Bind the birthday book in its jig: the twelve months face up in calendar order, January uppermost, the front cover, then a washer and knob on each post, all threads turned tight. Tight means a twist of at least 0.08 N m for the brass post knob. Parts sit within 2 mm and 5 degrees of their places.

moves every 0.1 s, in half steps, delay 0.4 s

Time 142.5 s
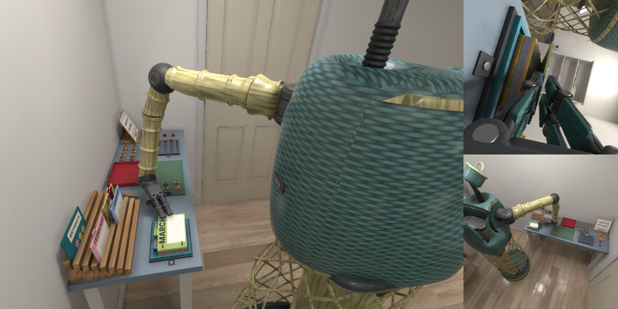C529 R447680434557515420503401484008e440554487

Re531514552
R500498500e526514542
R498498501e525512539
R495496505e518508526
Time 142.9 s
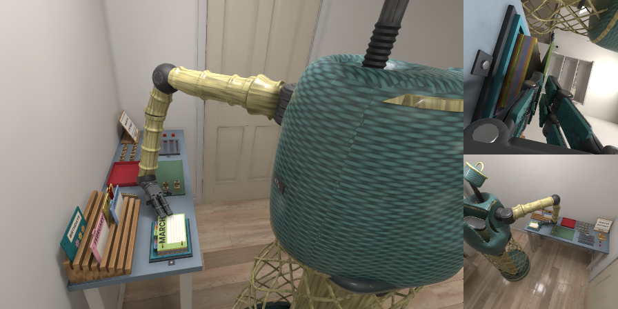C529 R447680434557515420503401484008e442555492

R493496512e510500514
R488494522e504496505
R484488525504500501500e507484510
R496470516518500505500
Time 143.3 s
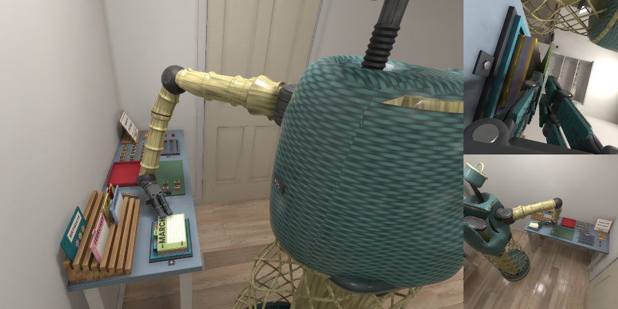C529 R447680435558515420503401484008e448558501

R515454502529498508500e542420553
R525448485533490514500e536412540
R525450476530480519500
R516460467519468522500
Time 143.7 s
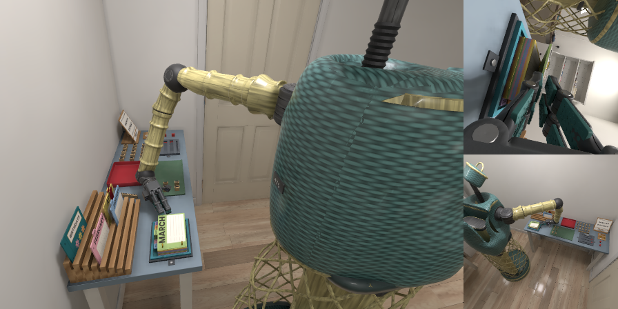C529 R444678440557518420504402481008e450557504

R510472462509458525500
R508478460501450525500
R508482460495446526500
R508484460495444526500
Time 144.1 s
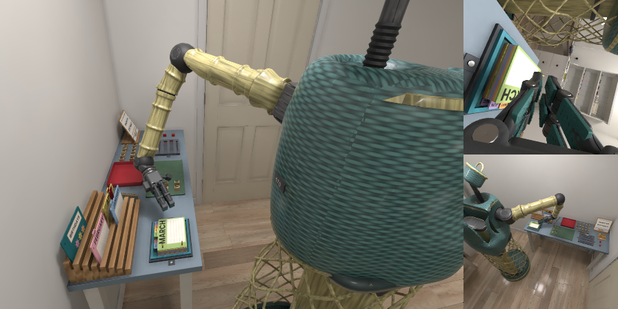C529 R449668437561541432518410461008e455538509

R505484459495444526500
R502484456495444526500
R504484455495444526500
R505484457497446526500
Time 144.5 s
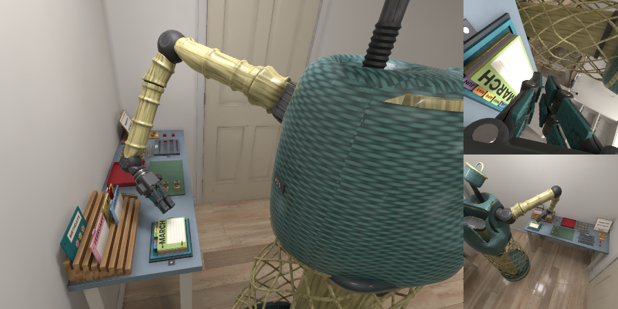C529 R451663428572554457548416475008e448526495

R503486458499448525500
R502488456505452526500
R499490452511458526500e491444378
R498494447518464528500e493456379
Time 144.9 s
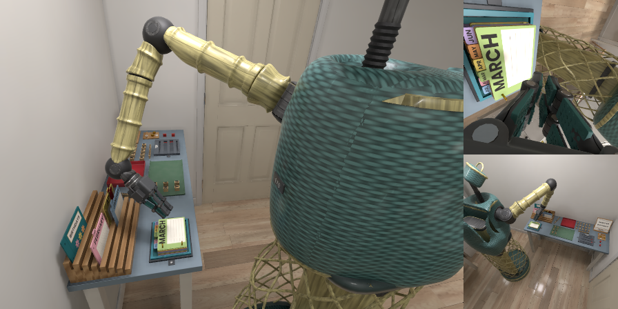C529 R451660419572568486569427503008e441516477

R498496447525470528500e496468381
R496498443531476529500e498478366
R494502441537480529500e501492354
R495506437544486531500e501512354
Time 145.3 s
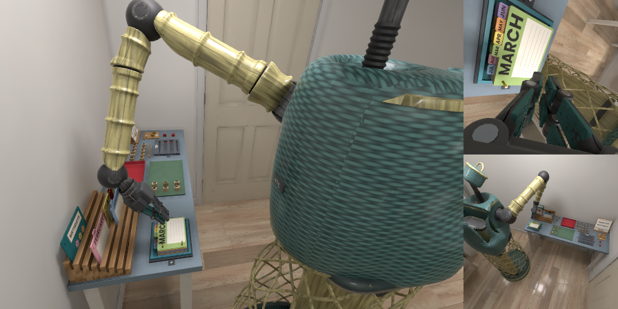C529 R451658409558580513576441525008e438504453

R494506433549492534500e501532361
R492506434550494536500e500552373
R490508434550494536500e499570384
R490506434549494534500e497584399
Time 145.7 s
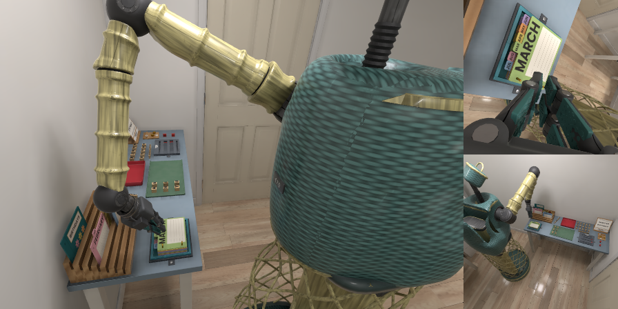C529 R450658397535583543584451526008e438500425

R487506437549494534500e500592404
R479506446546494531500e516580394
R470506452541492526500e531564388
R458504460535492521500e532552406
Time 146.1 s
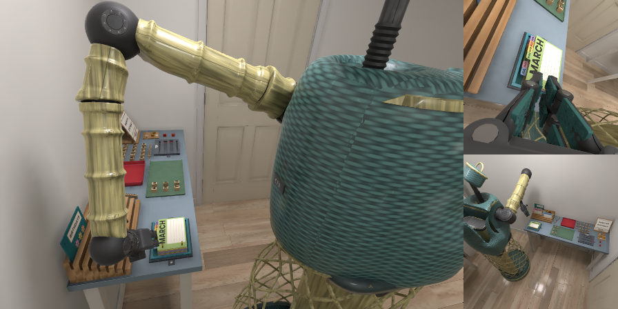C529 R448659382512568572593468515008e438510397

R446504471529492515500
R431506484522492511500
R419506492518490505500e509540473
R413504495516490504500e503542482
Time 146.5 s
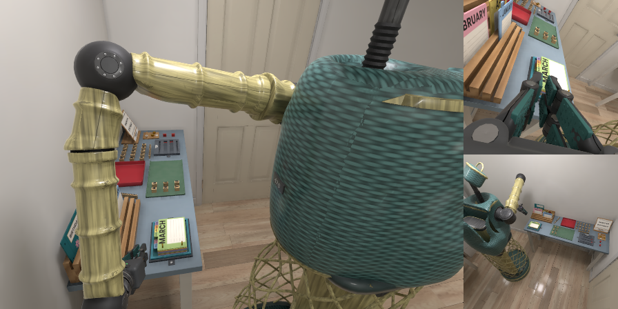C529 R442661370496543590598484512008e441527375

R413504495513490503500e503538487
R416504497513490501500
R425504500513492501500
R445504503509494502500
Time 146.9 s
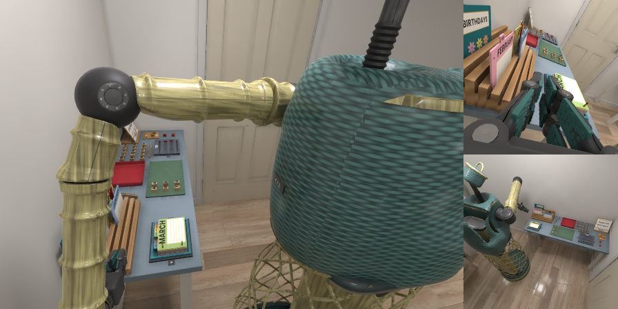C529 R427662366487527595598489516008e445536364

R466500503504496501500
R484500502
hold
hold
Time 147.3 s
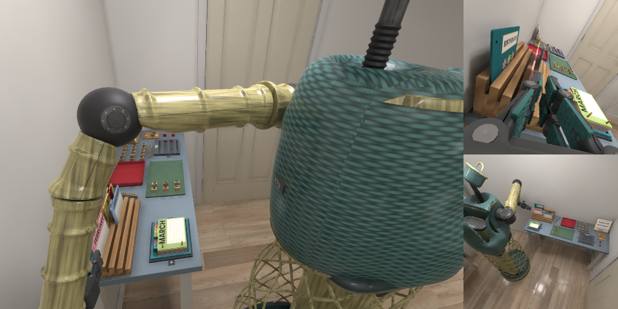C529 R410663365481518597597489521008e446545360

hold
hold
hold
R499500502
R498500501
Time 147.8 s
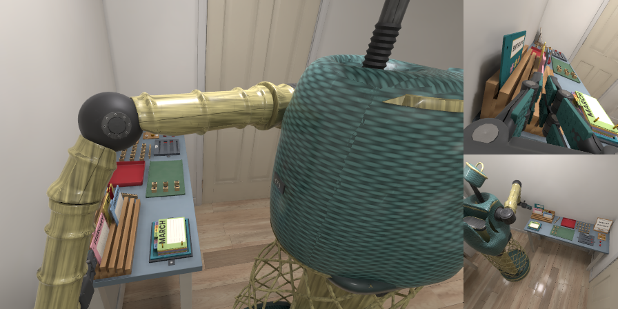C529 R407663365480517596597489522008e446547360

hold
hold
hold
R500502508
R499504517e493502510
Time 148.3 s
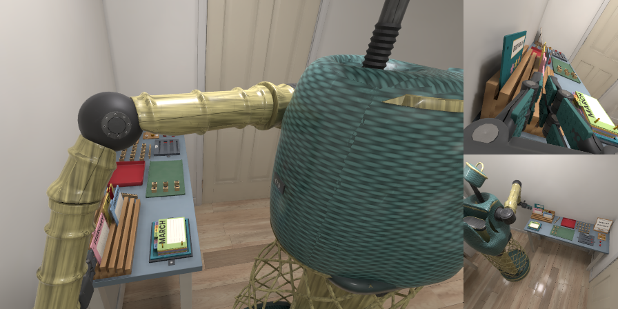C529 R406663365480517596597489522008e446547360

R496504524e490502515
R495504526e490502515
R495504526
R496502522
R498502515
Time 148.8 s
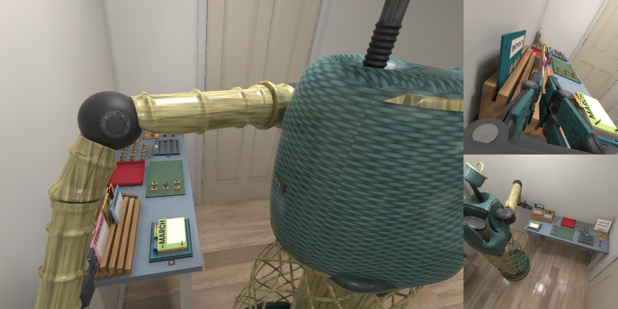C529 R406663367480517597597489522008e445547361

R498502509
R500500506
hold
hold
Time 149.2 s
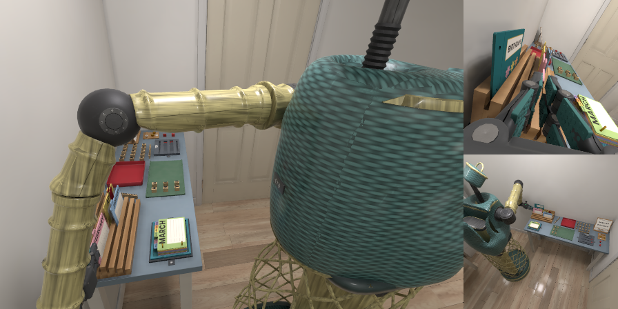C529 R405664372480517596597489522008e444547364

R500500500502500499492
hold
hold
R501500498
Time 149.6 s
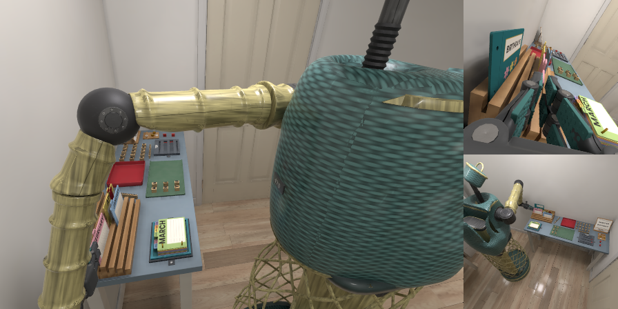C529 R405664374480517596597489522008e443546364

hold
hold
hold
R500486500
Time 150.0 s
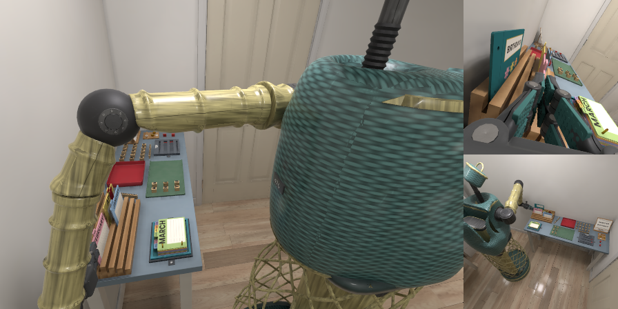C529 R405664374480516597597489522003e443547364

R498470499
R495442497e500448508
R493420498e502428514
R489408497e508416512
R491406496500500500500e511420509
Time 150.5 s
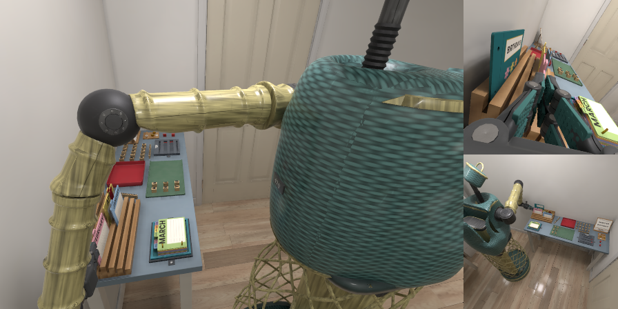C529 R405663373480516597597489522003e444546364

R491404498e511422511
R496412499503500495500e512430513
R507438504506500484500
R522470511506500471500
